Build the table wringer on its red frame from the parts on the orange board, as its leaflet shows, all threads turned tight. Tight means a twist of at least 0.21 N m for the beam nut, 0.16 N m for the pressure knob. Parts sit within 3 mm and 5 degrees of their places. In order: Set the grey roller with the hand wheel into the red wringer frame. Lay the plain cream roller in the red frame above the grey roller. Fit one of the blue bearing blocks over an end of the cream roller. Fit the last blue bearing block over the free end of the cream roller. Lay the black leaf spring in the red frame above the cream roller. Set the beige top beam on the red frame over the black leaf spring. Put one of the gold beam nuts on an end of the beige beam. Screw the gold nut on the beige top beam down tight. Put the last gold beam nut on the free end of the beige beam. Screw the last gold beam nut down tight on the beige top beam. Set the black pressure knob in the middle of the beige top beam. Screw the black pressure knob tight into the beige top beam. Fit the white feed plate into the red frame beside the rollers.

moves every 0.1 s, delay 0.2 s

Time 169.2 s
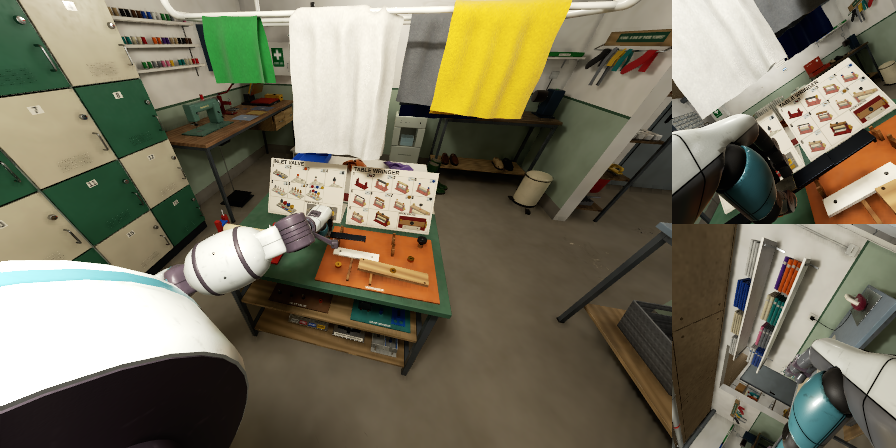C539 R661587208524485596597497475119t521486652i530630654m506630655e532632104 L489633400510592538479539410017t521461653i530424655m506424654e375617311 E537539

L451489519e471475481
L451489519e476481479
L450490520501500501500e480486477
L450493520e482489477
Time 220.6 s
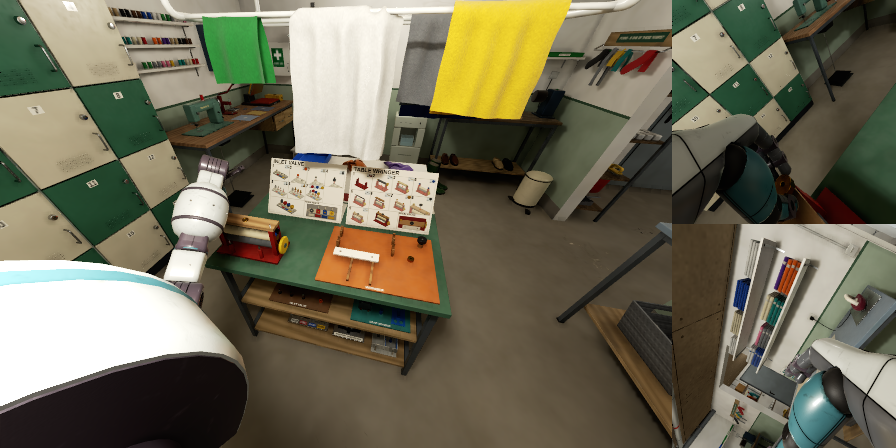C539 R661587208525485596597497475119t521486652i530630654m506630655e532633104 L377642448501600501590500456025t522464653i530419654m506419654e406626329 E537539

L500501499499521502500t500492498i500506498m500501499
L500500498499540501500t501483495i500511496m500504498
L500500498499550500500t502479493i500515496m500506498
L499499498500555499500t502478493i499516495m500506498
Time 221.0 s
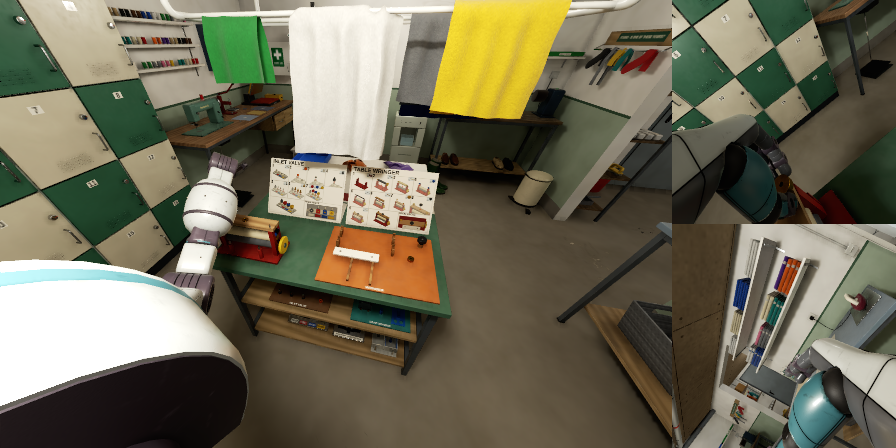C539 R661587208525485596597497475119t521486652i530630654m506630655e532632104 L377642448499600500590501457022t522462653i530420654m506421654e405626328 E537539

L499499498500556498500t502478492i499517495m501506498
L499499498500555498500t502479493i499516495
L499498499500554498500i500517495m501507498
L499498499500552498500t502480494i499516495
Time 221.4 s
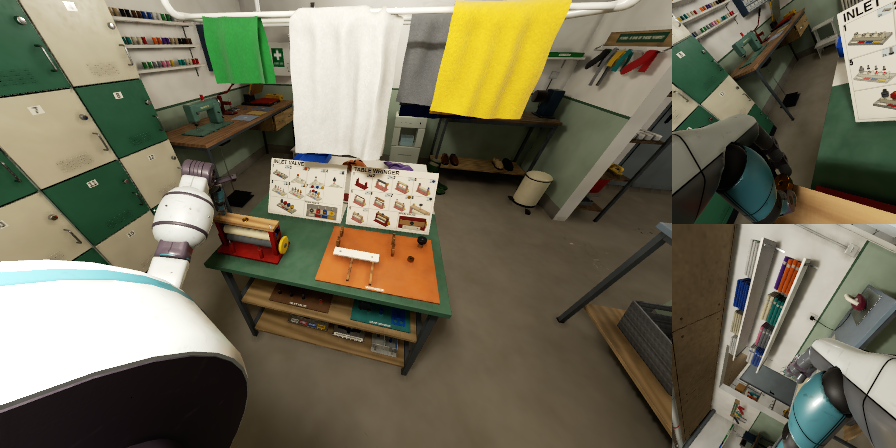C539 R661587208524485596597497475119t521486652i530630654m506630655e532632104 L378642448497600498528499404018t522459652i530421654m506422653e387625316 E537539

L499498499500551498500t502482494i499515496m500506498
L499498499500551498500t501483495i499513496
L500498499500551498500t501486496i500511497m500504498
L500498499499544498500t501494498i500505498m500502499
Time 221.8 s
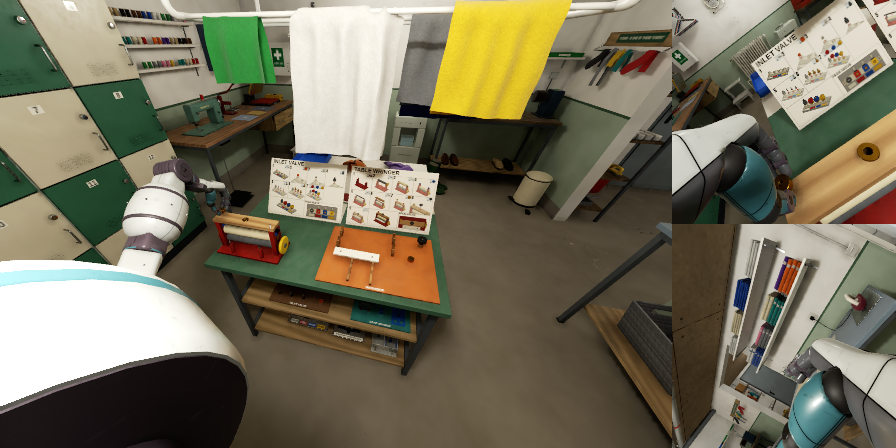C539 R661587208524485596597497475119t521486652i530630654m506630655e532632104 L377642447497600499455498411018t522460652i530421654m506423654e379612320 E537539

L500498499499534499500t501500500i500499500m501500500
L500497499499513499500m500499500
L501496499499490499500t501500500i500498500
L501497499500470500500m500499500
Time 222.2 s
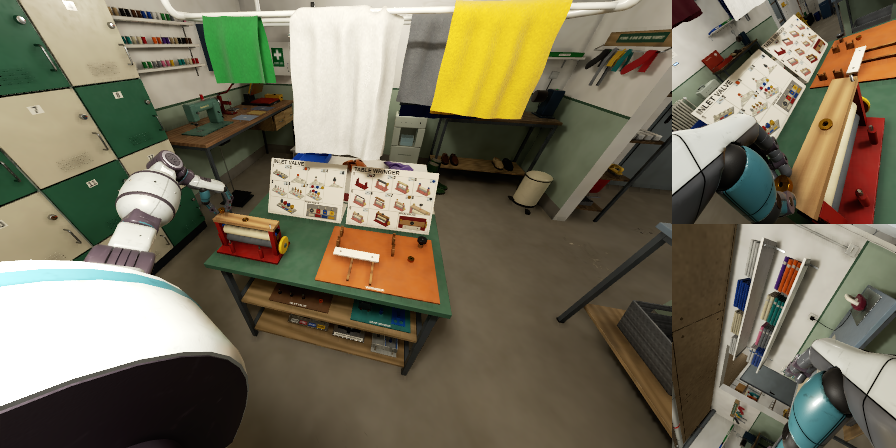C539 R661587208525485596597497475119t521486652i530630654m506630655e532632104 L377642447498600500416499446020t521462653i530421654m506422654e380601330 E537539

L500498500501457500500t500500499i500497500m500498500e497539466
L500500500501451500500t500503499i500496500m501496500
L501501501501450500500i500498500m500496499
L501500501501451501500e512529481
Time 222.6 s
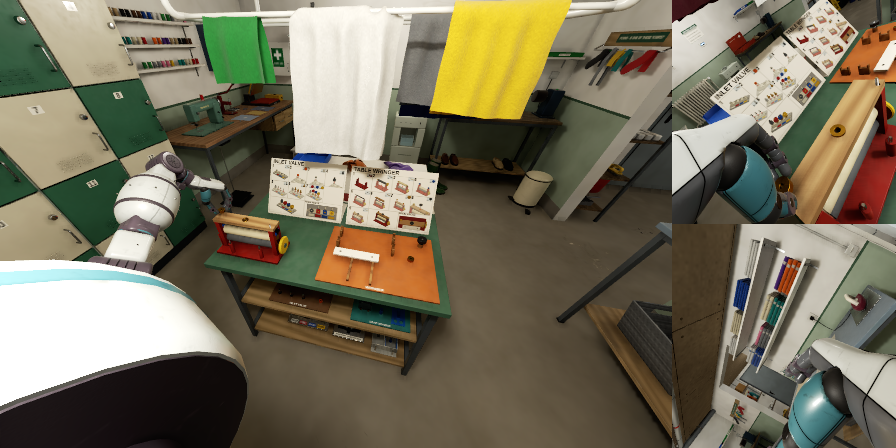C539 R661587208525485596597497475119t521486652i530630654m506630655e532632104 L377641447499600499445499416024t522463653i530419654m506419654e379613320 E537539

L501499501501450501500m500499500
L501499502501449501500t500502501i500499500m500500501
L500501502501447502500
L500500502501445502500t500501501i500500501
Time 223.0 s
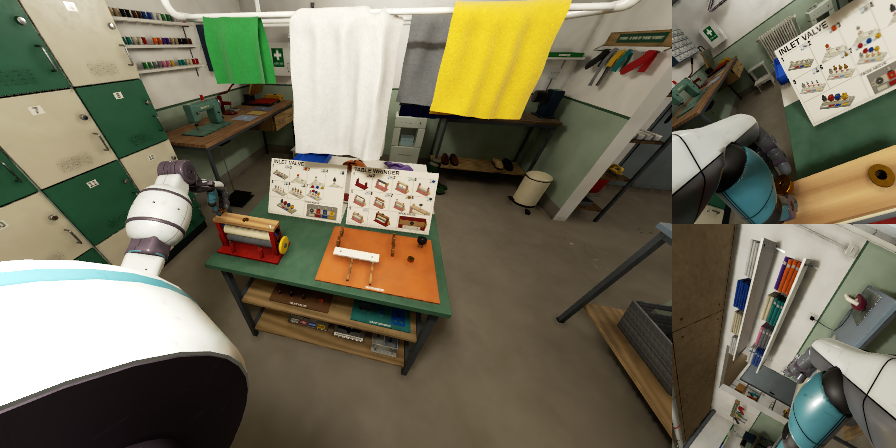C539 R661587209525485596597497475119t521486652i530630654m506630655e532633105 L377642448500600499504499400029t522466652i530417654m506416653e383621315 E537539

L500500502500444502500t500496500i500503500m500503500
L500500502500445502500i500504500m500505500
L501501502500455503500t500495500i500506500
L501501501500469503500m500505500
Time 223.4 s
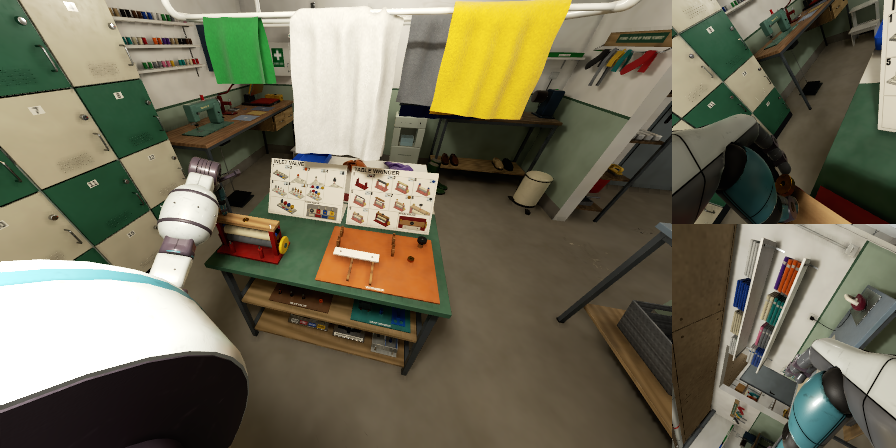C539 R661587209525485596597497475119t521486652i530630654m506630655e532633105 L377642448501600500573499431030t521467653i530417655m506417654e395626322 E537539

L500500500499493502500t500500501i499500500m500499500
L500500499499516501500t501492498i500506498m500502499
L499500498500536501500t502483494i500512495m500505497
L499499498500549500500t502480493i500514495m500507497
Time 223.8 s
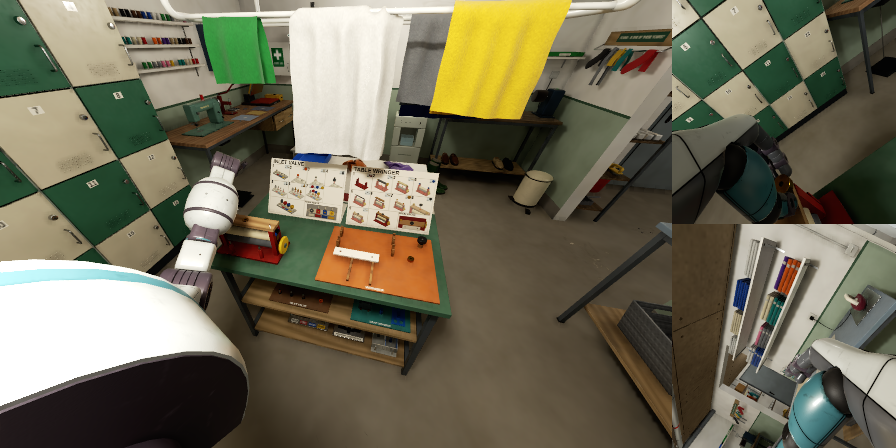C539 R661587209525485596597497475119t521486652i530630654m506630655e532633104 L377642449500600500595500468022t522463653i530420655m506421655e405624330 E537539

L499499498500555499500t501481494i499515496m500507498
L499498498501555499500t501480493i499516495m501507498
L499498498501554499500t501479493i499517495
L499498498500552498500t501481494i500516495
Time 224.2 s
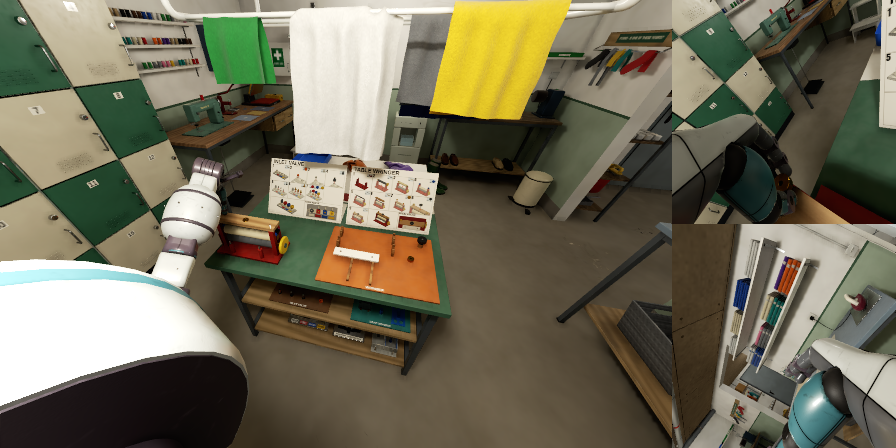C539 R661587209524485596597497475119t521486652i530630654m506630655e532632104 L378643448498600498558500418018t523460652i530421654m505423653e392626319 E537539

L499498499500550498500t501482494i500515495m500506498
L499498499500549498500t501484495i500514496
L499498499500549498500t501485495i499512496m500505498
L499498499500550498500t501486496
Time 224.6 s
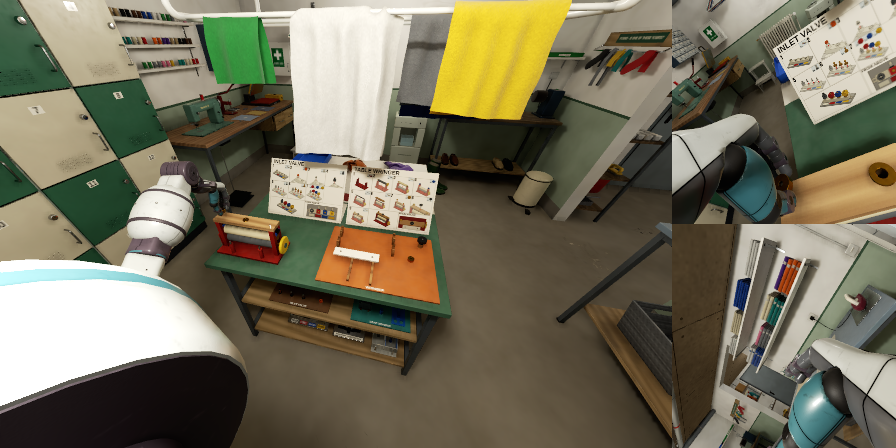C539 R661587209524485596597497475119t521486652i530630654m506630655e532632104 L378643448497600499486498401018t522460652i530422654m506423654e381619315 E537539

L500498499499547498500t501491498i499507498m500503499
L500498499499538499500t500498500i500501500m500501500
L500497499499522499500t500499500i501499500m500499500
L500496499500499500500t500499499
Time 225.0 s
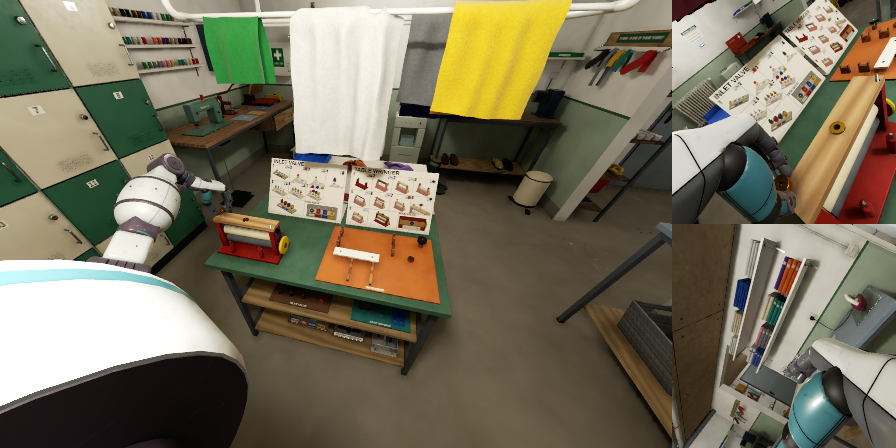C539 R661587209524485596597497475119t521486652i530630654m506630655e532632104 L377643447498600500426499433019t521461653i530422654m505423654e378604326 E537539

L500496500500480500500t500499499i501498500m500498500
L500497499500472500500t500500499i500498500
L500498500500475500500t500503500i500496500m500496500
L500500500501485500500t501504500m500496500
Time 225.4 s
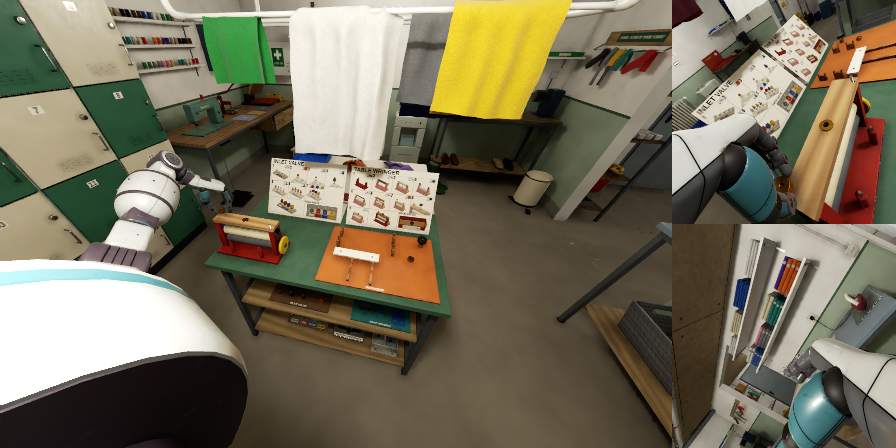C539 R661587209525485596597497475119t521486652i530630654m506630655e532632104 L377642447498600500422499438022t521463653i531421654m505421654e377602327 E537539

Lt500503500i500498500
Lt500502500i500499500
Lt500501500
L500500500t500502501i499499500m501500500
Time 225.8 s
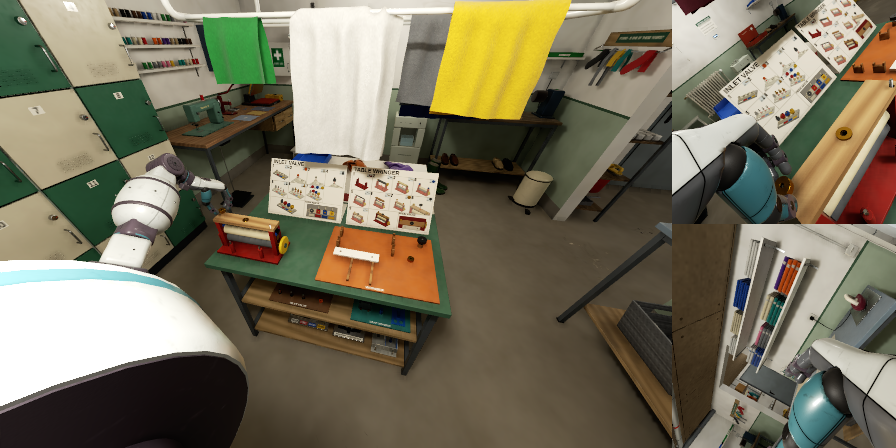C539 R661587209525485596597497475119t521486652i530630654m506630655e532632104 L377641447499600500438499421029t522466652i531417654m505416654e376608321 E537539

hold
hold
L500500501
hold
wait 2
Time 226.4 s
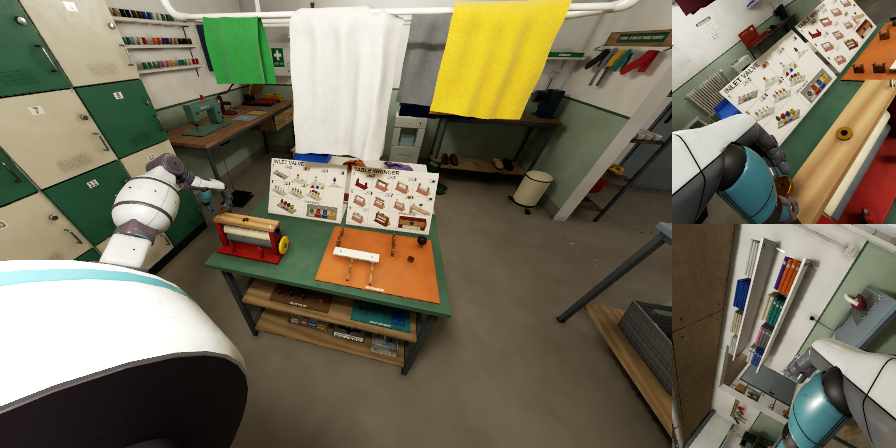C539 R661587209525485596597497475119t521486652i530630654m506630655e532632104 L377641447499600500438499421032t521468653i530416654m506416654e376608322 E537539

L500500499500489500500
L501500499500477500500
L501501499500465500500e504525481
L501499501500457500500
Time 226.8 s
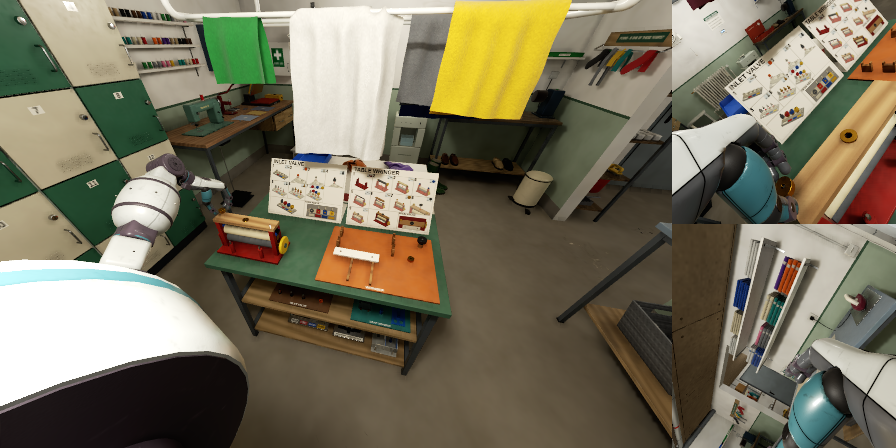C539 R661587209525485596597497475119t521486652i530630654m506630655e532632104 L377641447499600500447499415032t521468653i530416654m506416654e376609321 E537539

L501500501500452501500
L501500501501451501500e518522496
L501501501501449501500
L501501502501447502500
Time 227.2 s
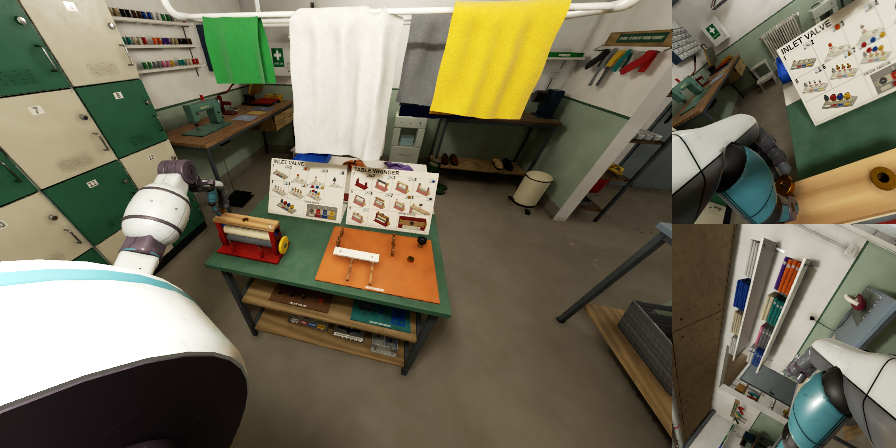C539 R661587209525485596597497475119t521486652i530630654m506630655e532632104 L377641447500600499514499401032t521468653i530416654m506416654e381620314 E537539

L501500502500445502500t500496500i500502500m500503500
L501501502500445502500t500494500i500504500m500504500
L501501502499451502500m500504500
L500501501499461502500t500495500i500504500m500504500
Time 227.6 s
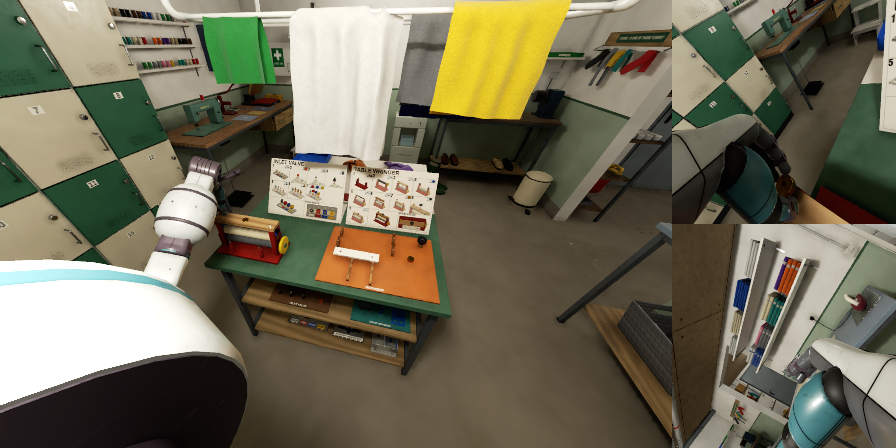C539 R661587209525485596597497475119t521486652i530630654m506630655e532633105 L377641448501600500573499432029t521467653i530417654m506417654e390624319 E537539

L500502500499481502500i500501500m500504500
L500501500499505502500t501490497i500506498m500502499
L500500499499527501500t502480493i500512496m500505497
L500500498499544500500t501483495i500510497m500503498
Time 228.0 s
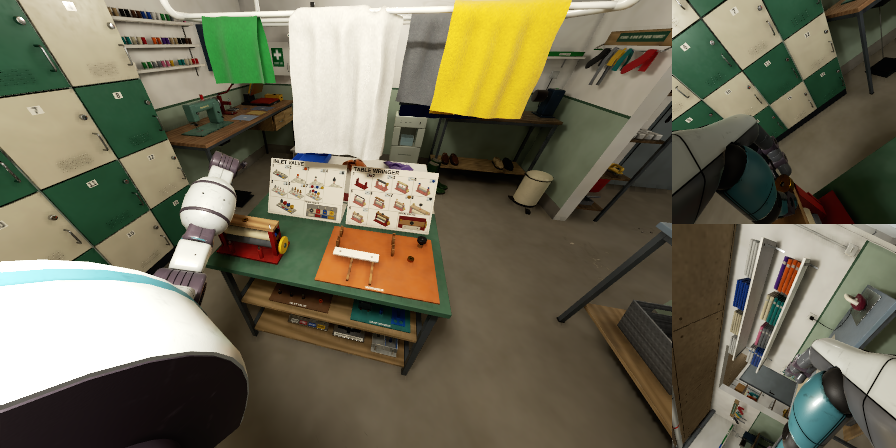C539 R661587208525485596597497475119t521486652i530630654m506630655e532632104 L377642448499600500594501465021t522462653i530420654m506422654e401623329 E537539

L499499498500553500500t501484495i500510497m500504498e459501465
L499499498500556499500t501483495i499512497
L499499498500555499500t501482494m500505498
L499499499500553498500t501483494i499512496
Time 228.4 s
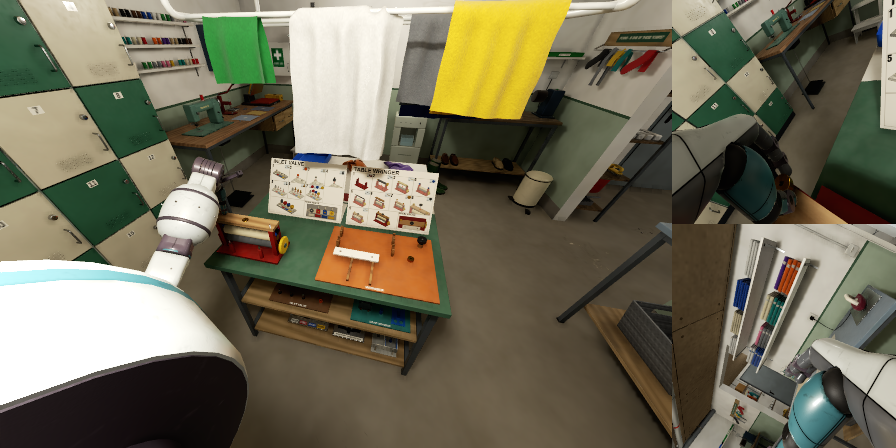C539 R661587208524485596597497475119t521486652i530630654m506630655e532632104 L377642448498600499558501419018t522460653i530421654m506422653e390624319 E537539

L499499499500551498500t501484494
L499498499500550498500t500485495i500512496
L499498499500549498500
L499498499500549498500t501483494i500512496
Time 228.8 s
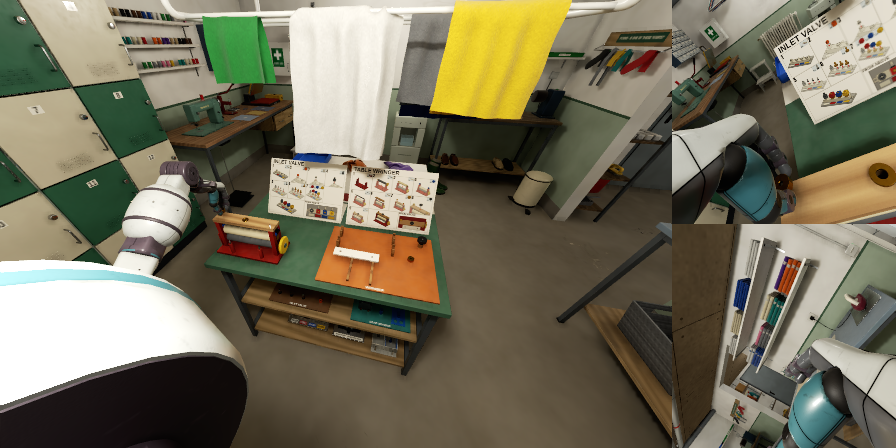C539 R661587208524485596597497475119t521486652i530630654m506630655e532632104 L377642447497600499487499401018t522459652i530421654m505422653e378618313 E537539

L500498500499549498500t501484495i499511497e503464534
L500498500499543498500t501493498i499505499m500502499
L500498500499534499500t501500500i500499500m500499500
L500496499500513500500
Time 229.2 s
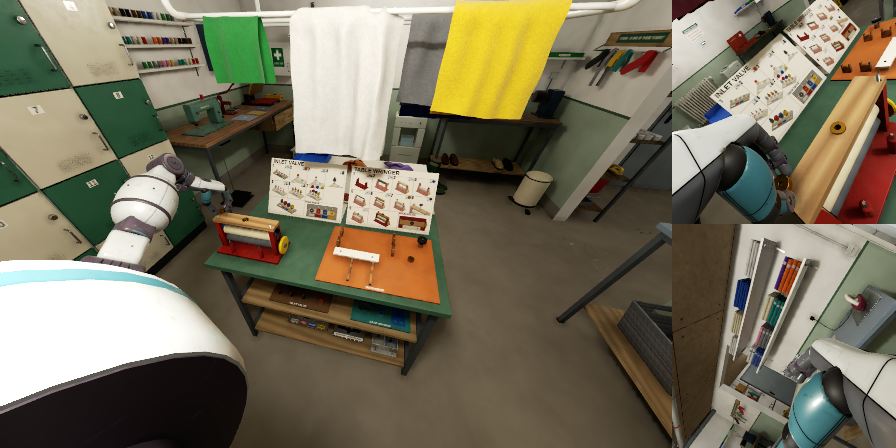C539 R661587208524485596597497475119t521486652i530630654m506630655e532632104 L377643447498600500426498433018t521460652i530422654m505422653e375605323 E537539

L501495499500490500500t500500499i500498500
L502497499499470500500t500499499i500498500m500499500e501533477
L501499500500457500500t500500499i500497500m500498500e506544470
L500501501501451500500t500502500m500497500
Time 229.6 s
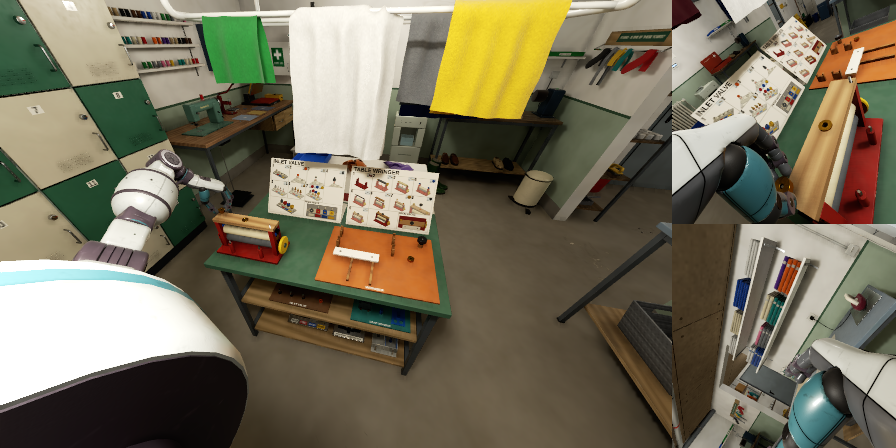C539 R661587208524485596597497475119t521486652i530630654m506630655e532632104 L377641447498600499425498433023t521462652i530419654m505420654e376603326 E537539

L500499501501450500500i500499500m500497500
L501500501501450500500i500501500m500498500e511530481
L501500501501450501500t500503500i500500501
L501500502501449501500t500503501
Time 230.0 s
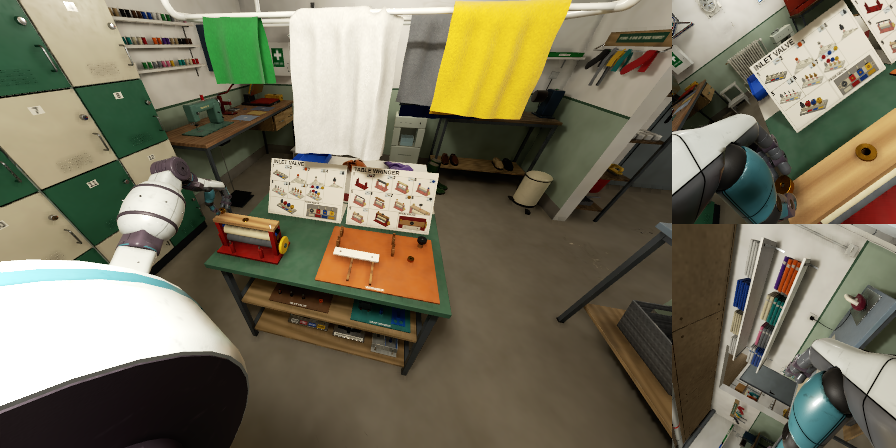C539 R661587209525485596597497475119t521486652i530630654m506630655e532632104 L377641447500600499477499403027t521464652i530417654m505417654e378615317 E537539

L500500502501447502500
L501501502500445502500t500501501i500501500m501500501
L501501502500444502500t500496500i500505500m501503501
L500501502500445502500t500495500i500505500
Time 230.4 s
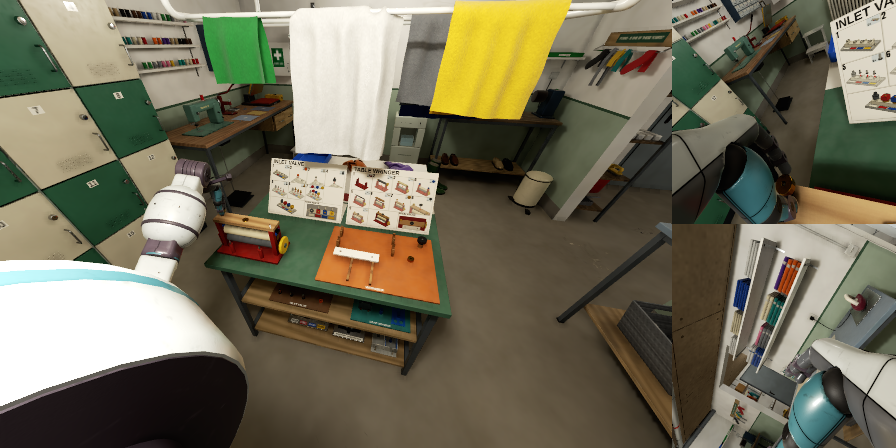C539 R661587208525485596597497475119t521486652i530630654m506630655e532632104 L377641448500600499549499413030t521467653i530417655m505417654e386624316 E537539

L500501501500455502500i500501500m500505500
L500501501500469503500t500501500i500502499m499500500
L500501500499493502500t501492498i499508498m500502499
L500500499499516502500t502482494i499514496m500505498
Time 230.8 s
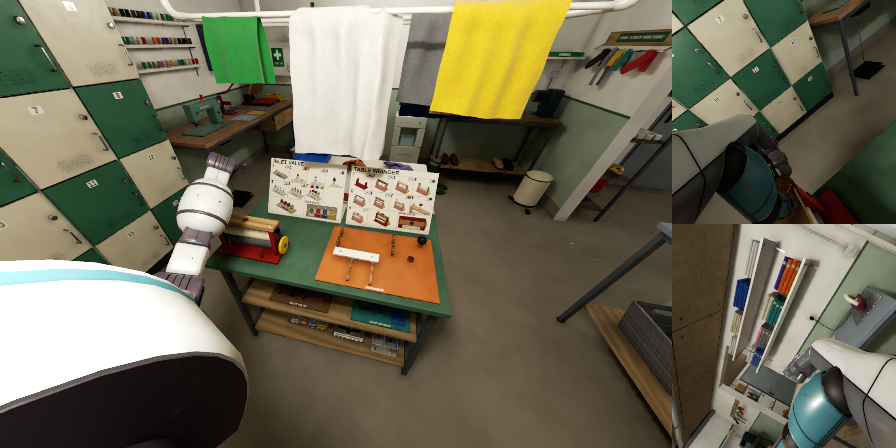C539 R661587208525485596597497475119t521486652i530630654m506630655e532633104 L377642448500600500595500468023t521463653i530420655m506421654e403624329 E537539

L499500498499536501500t503476492i499518495m501508497
L499499498500549500500
L499499498500555499500t501479493i500518494
L499499498500556499500i499517494
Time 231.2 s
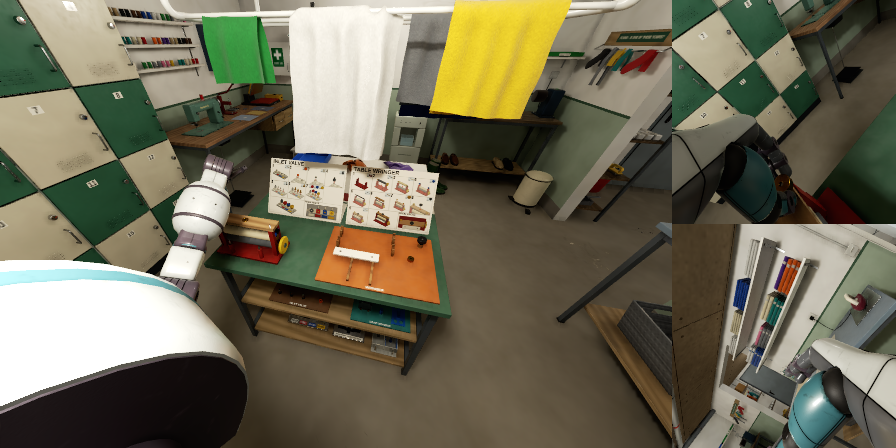C539 R661587208524485596597497475119t521486652i530630654m506630655e532632104 L377642448498600499573500432018t522460652i530421655m506423653e395625322 E537539

L499498498500554499500t501481494i499516495m500505498
L499498498500552498500t501483495i499514496m500504499
L499498498500550498500t501484496i500513496
L499498498500549498500t501485496
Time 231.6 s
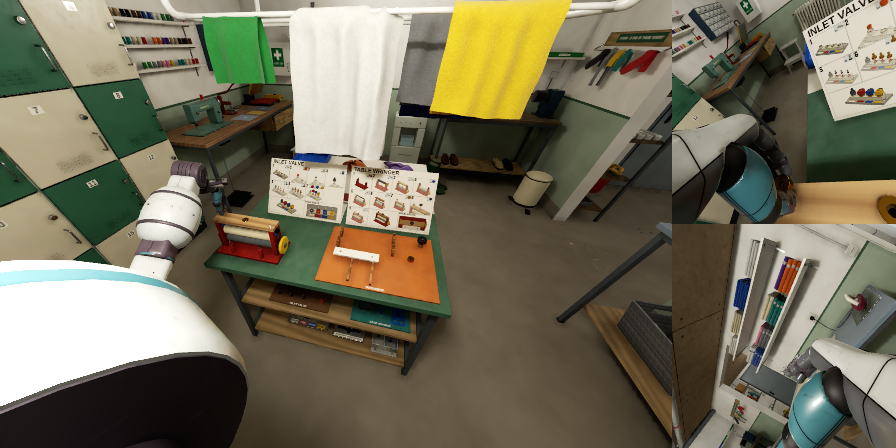C539 R661587208524485596597497475119t521486652i530630654m506630655e532632104 L377642447497600499504499400018t522460652i530422655m506422654e381620314 E537539

L499498499500549498500t501487496i499512496
L499498499500549498500t501489497i499511497m500504499
L499498499499546498500t501493498i499507498m500502499
L500498499499538499500t500498500i500501500m500501500
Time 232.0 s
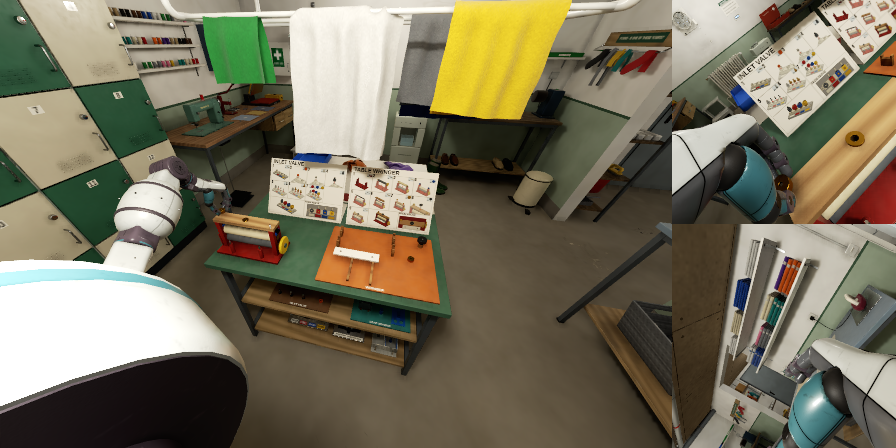C539 R661587208524485596597497475119t521486652i530630654m506630655e532632104 L377643447498600500438498421018t521460653i530422655m506422654e376608321 E537539

L500497499499524499500t501500500i501499500m500499500
L500496500500501499500
L500496500500481500500t500499499i500498500m500499500
L500498499500472500500t500500499i500498500m500498500
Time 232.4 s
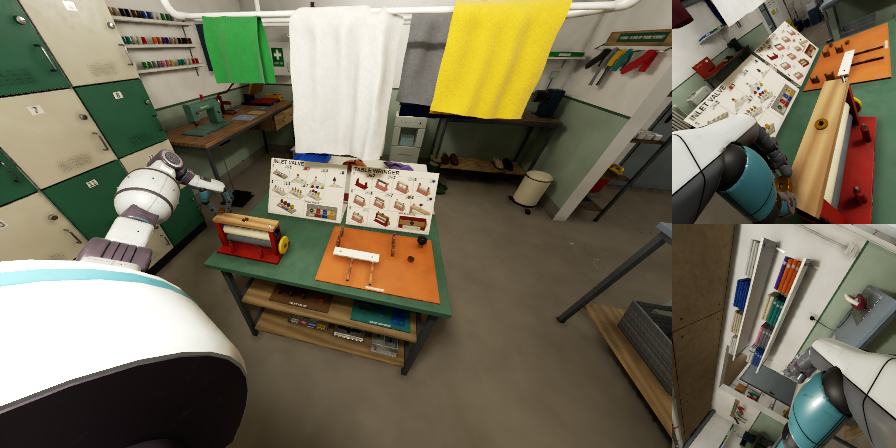C539 R661587208525485596597497475119t521486652i530630654m506630655e532632104 L377642447499600500414499449021t521462653i531421655m505421654e378599330 E537539

L500498500500474500500t500503500i500496500m500496500
L500499500501485500500t500506500i500496500m501494500
L501500500501495500500
Li499498500m500499500
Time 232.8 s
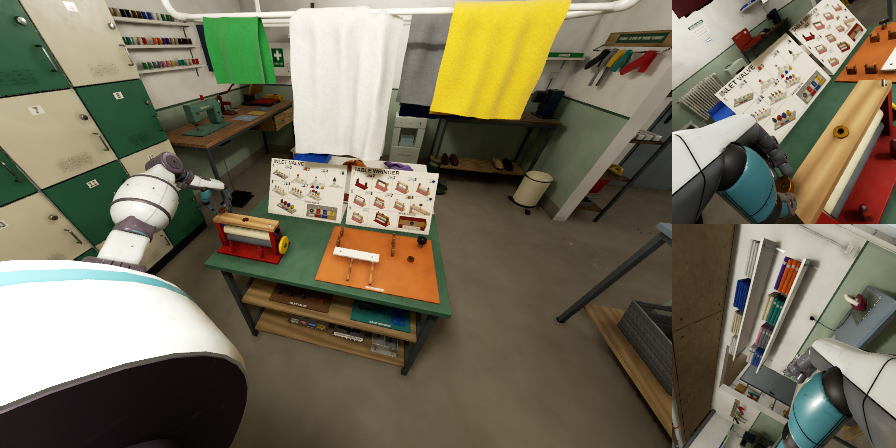C539 R661587208525485596597497475119t521486652i530630654m506630655e532632104 L377641447499600499437499422026t521464653i531418655m505418654e375606323 E537539

Lm500501500
L499500500500497500500
L500500500500487500500t500500501
L501501501500475500500e503519486
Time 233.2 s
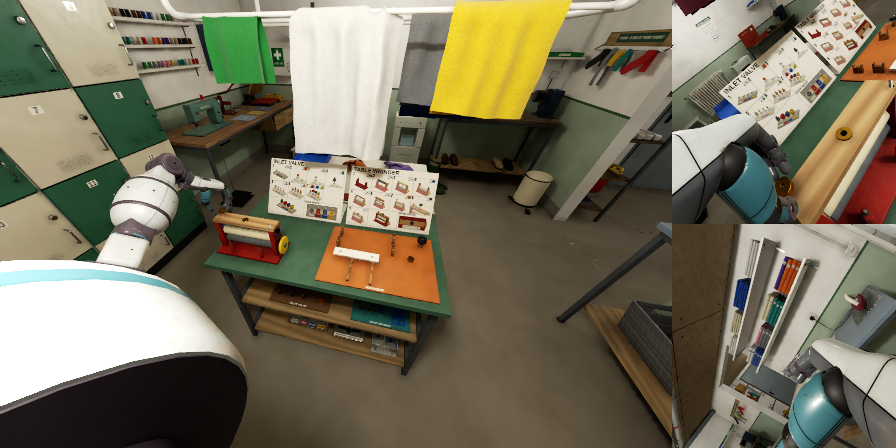C539 R661587208525485596597497475119t521486652i530630654m506630655e532632104 L377641447499600500438499421033t521468653i530416655m506415655e375607321 E537539

L501501501500463500500
L501500501500456500500
L501500500501452501500e513524488
L502501501501450501500
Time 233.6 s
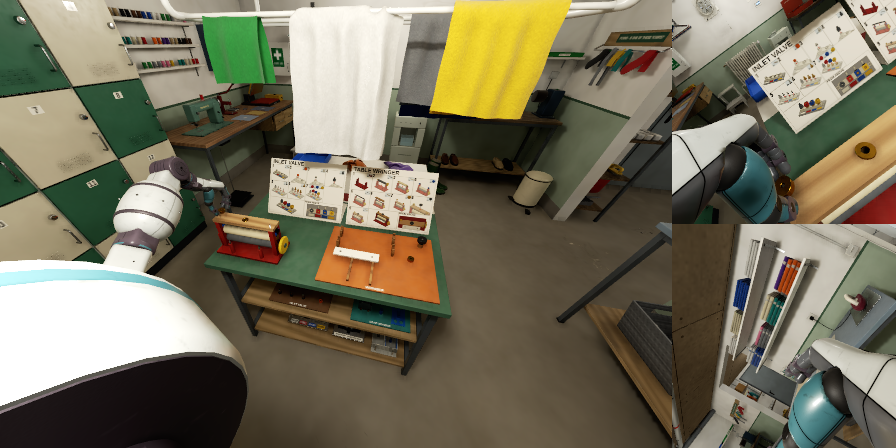C539 R661587208525485596597497475119t521486652i530630654m506630655e532632104 L377641447500600499475499403033t521468654i530415655m506416655e376613316 E537539

L502501502501448501500
L501500502500447502500t500498500i500501500m500501500
L501501502500446502500t500495500i500505500m500504500
L500501502500445502500t500494500i500506500m500505500
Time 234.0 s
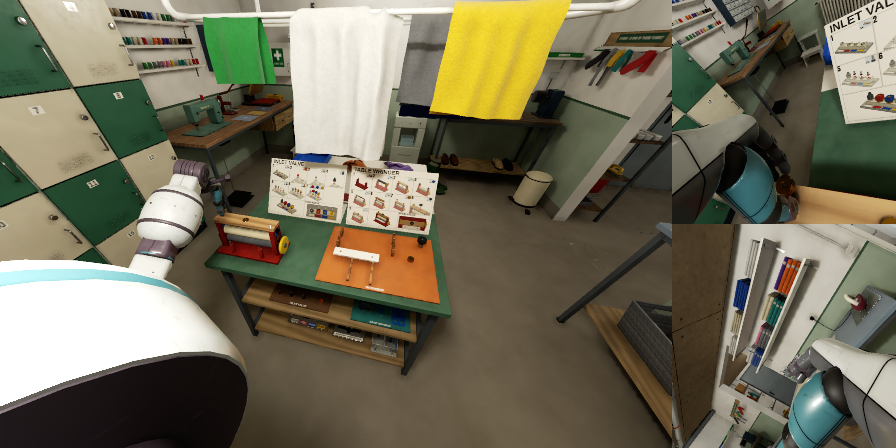C539 R661587209525485596597497475119t521486652i530630654m506630655e532633105 L377642448501600500553499415032t521468654i530415655m506416655e386623317 E537539

L501502501499452502500t500494500i500506500m500505500
L501501501499464502500t500498499i500502499m500500499
L500501500499486502500t501490497i500507498m500502499
L500501499499510502500t502482494i500512496m500504498
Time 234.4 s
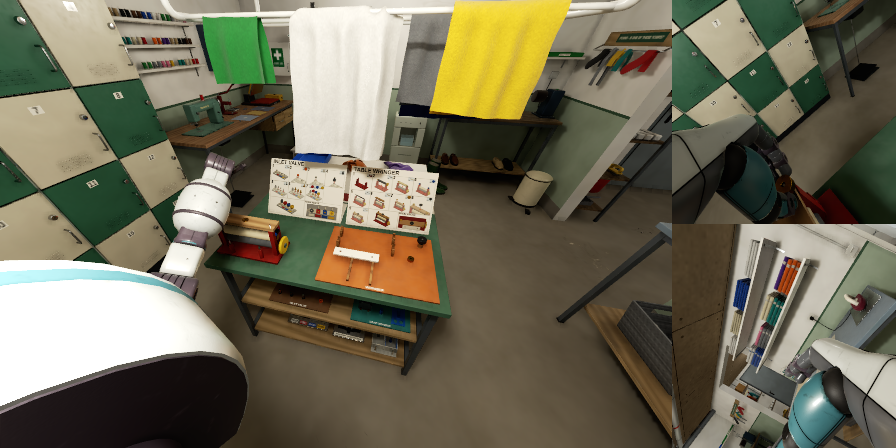C539 R661587209525485596597497475119t521486652i530630654m506630655e532633104 L377642448500600501593500462022t521463654i530420655m506421655e398623326 E537539

L500500498499532501500t502481494i499513496m500506498
L499500498499546500500t502480493i499514495
L499500498500554499500t501481494i499515495m500506498e460499466
L499499498500556499500
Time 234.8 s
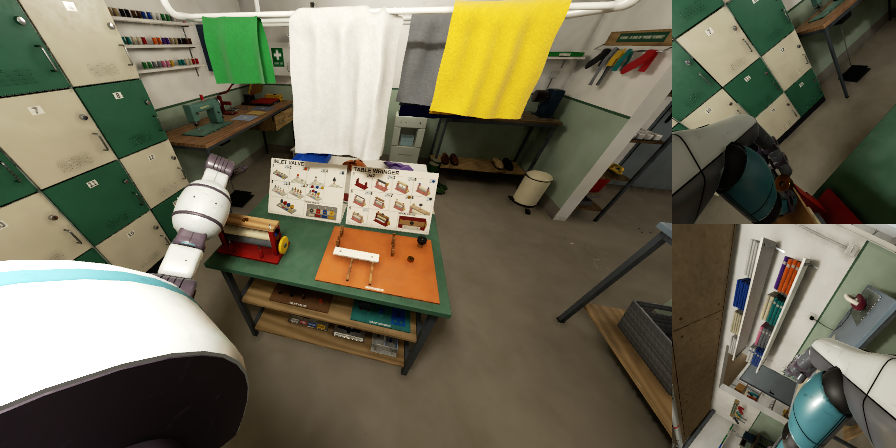C539 R661587208524485596597497475119t521486652i530630654m506630655e532632104 L378642448499600499583501444018t522460652i530421654m506422653e397623325 E537539

L499499498500554499500
L499499498500551498500t501482495
L499499498500550498500t501483495i499514496m501504499
L499499499500549498500
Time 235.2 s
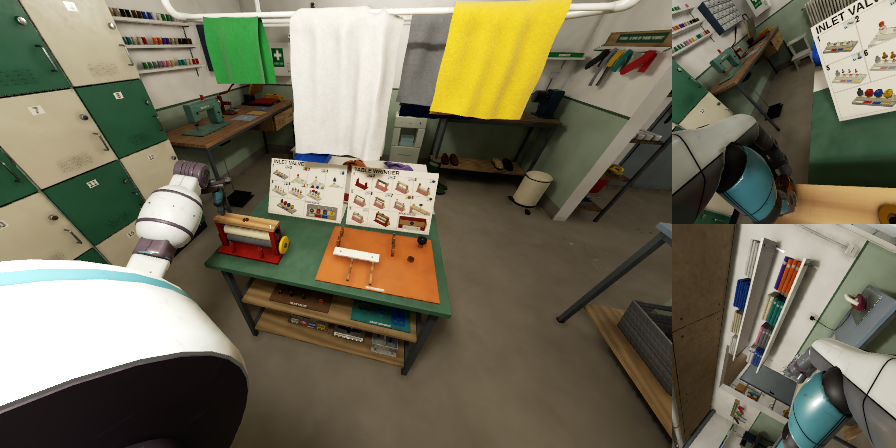C539 R661587209524485596597497475119t521486652i530630654m506630655e532632104 L378643448497600499520499402018t522460652i530421654m505422653e382621314 E537539

L499499499500549498500t501485495i500513496
L499499499500549498500t501486496i500512497
L499499499500548498500t501489497i500509498m500504499
L500499499499541499500t500495499i499503499m500502499
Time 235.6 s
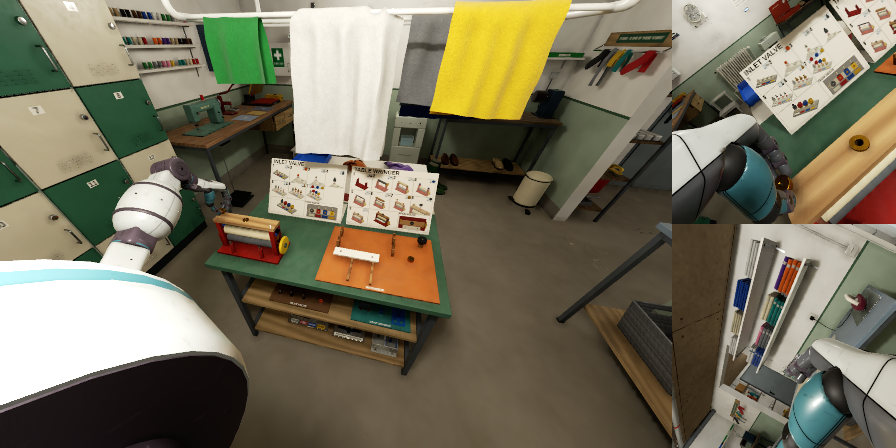C539 R661587209524485596597497475119t521486652i530630654m506630655e532632104 L377643447498600500444498417018t521460653i530422654m506421654e374608319 E537539

L500498499499532499500t501500500i499499500m500499500
L500497500499511499500
L501496500500488500500t500500499i500498500m500499500e497511492
L501497500500469500500m500499500e502536475
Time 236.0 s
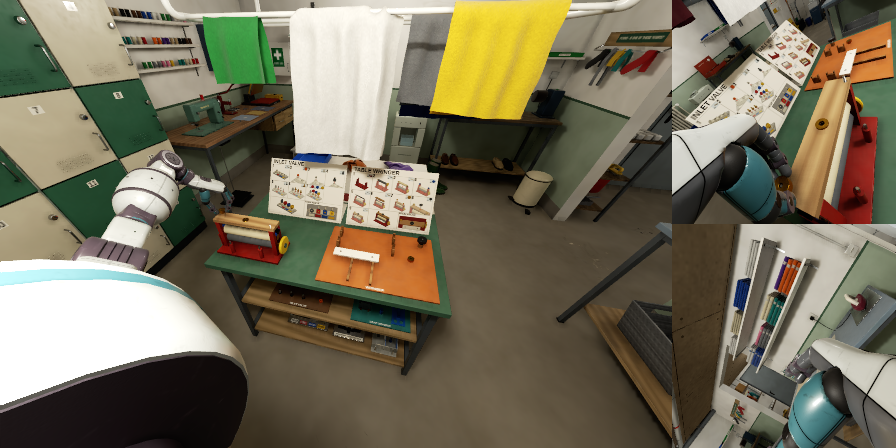C539 R661587209525485596597497475119t521486652i530630654m506630655e532633104 L377642447499600500414499449021t521462653i530421654m506420654e376598329 E537539

L501498499500458500500t500501499i500497500m500497500e505545469
L501499500501452500500t500503500i500496500m500496500
L501500501501451501500i500498500m500496499
L500500502501451501500i500499500m500498500e511529481
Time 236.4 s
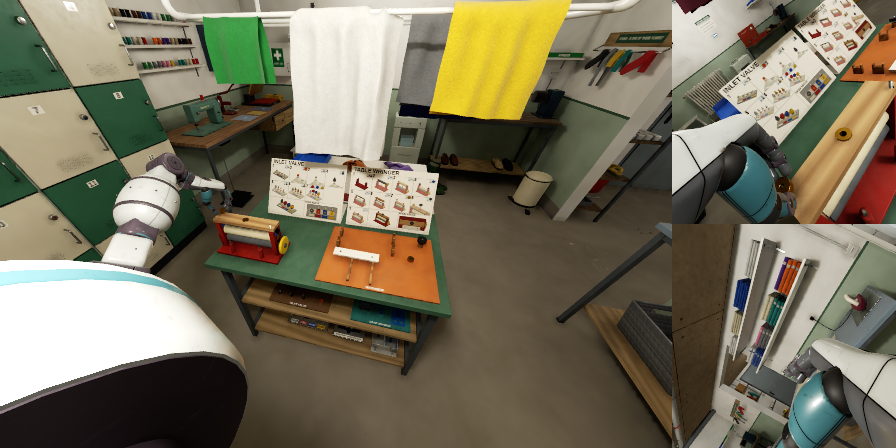C539 R661587208525485596597497475119t521486652i530630654m506630655e532632104 L377641447499600499445498416024t521463652i530418654m506418654e377608322 E537539

L500500502501450501500t500503500
L501500501501449501500i500499500
L501499502501447502500m500501500
L500500502501445502500t500499500i500502500
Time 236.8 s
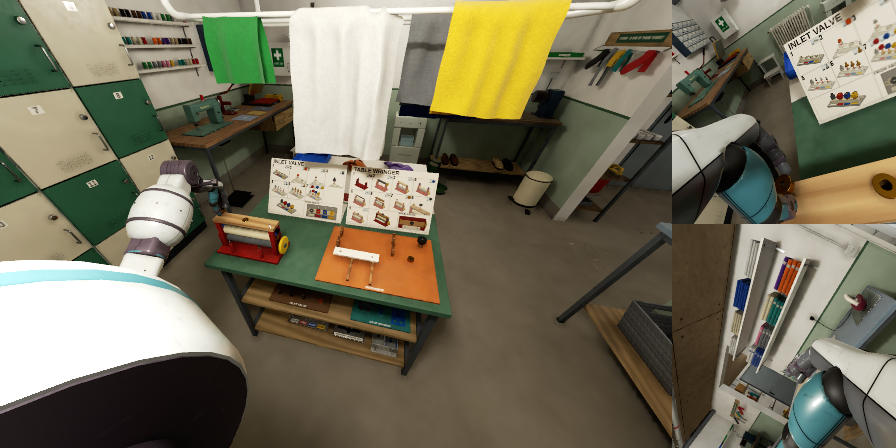C539 R661587208525485596597497475119t521486652i530630654m506630655e532632104 L377641447500600499513499401030t521466653i530417654m506415654e381620314 E537539

L500500502501444502500t500497501i501500500m500504500
L500501502500446502500m500504500
L501501502500455502500t500497500i500499500m500504500
L501502501500468502500t500496500m500504500
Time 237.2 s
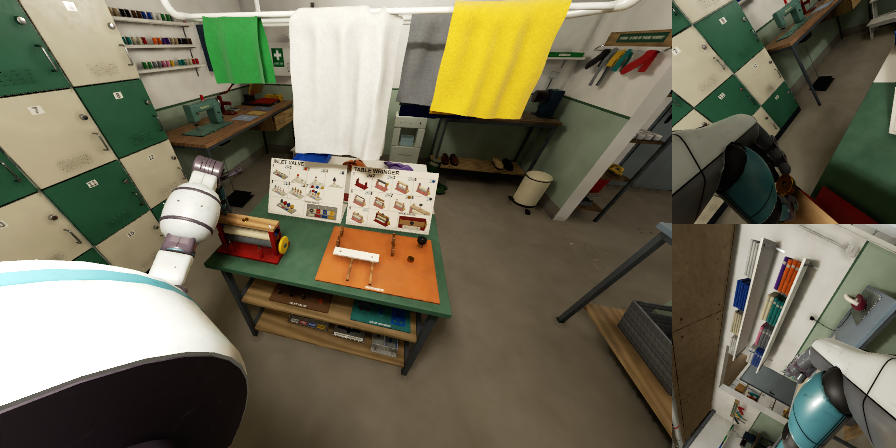C539 R661587208525485596597497475119t521486652i530630654m506630655e532632104 L377641448501600500579499439029t521466653i530417655m506418654e393625321 E537539

L500501500499492502500t500496499i499503500m500501500
L499499499499516502500t501487497i500510498m500503499
L499499499500537501500t503477492i500517495m501507497
L499499498500549500500
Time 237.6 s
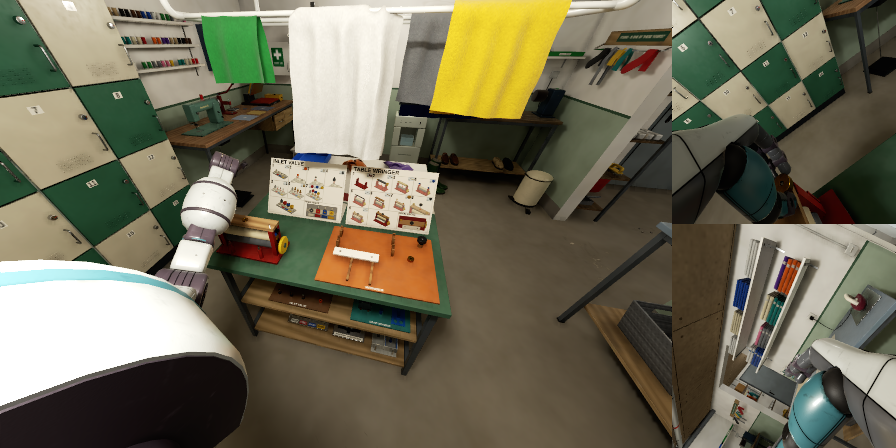C539 R661587208525485596597497475119t521486652i530630654m506630655e531632104 L377642448500600499594500465023t521462653i530417655m506420654e403623329 E537539

L499499498500555500500t502478492i499514495m501507497
L499498499501556499500t501478492i499515495m500508497
L499498499501554498500
L499498499500552498500t501479493
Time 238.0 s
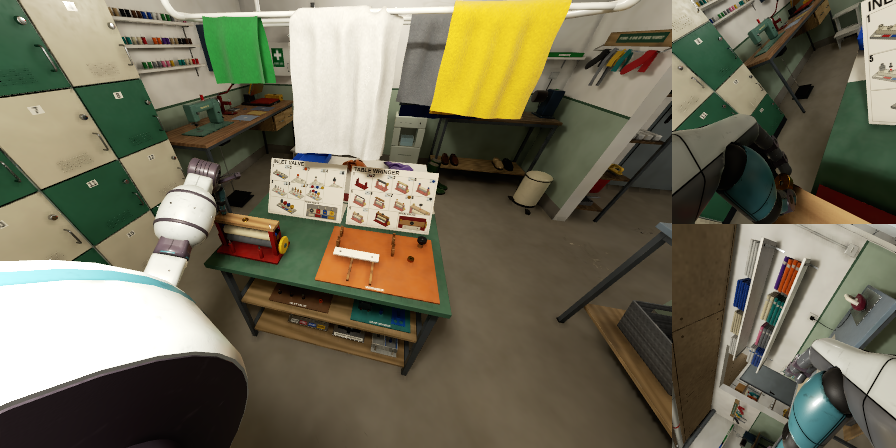C539 R661587208524485596597497475119t521486652i530630654m506630655e532632104 L378642448497600498549500413018t522458652i530420654m506422654e390625318 E537539

L499498499500550498500
L499498500500549498500t502480493i499514496m501507497
L500498500500548498500t502481494m501507498
L500497499500548498500i500513497m501506498
